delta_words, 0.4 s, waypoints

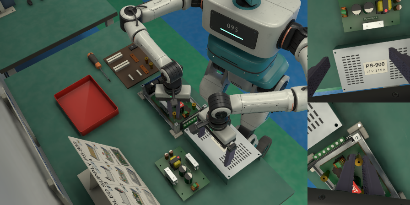R -10 1196 790, 1 100 0, -99 1 11, 16. L 123 1100 576, 0 100 0, -56 0 83, 128. Base. Camera 1267, -6 81 58, 100 8 0

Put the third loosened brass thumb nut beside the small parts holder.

R left 17 up 48 away 46 cw 9 close 16 L right 0 B499500500
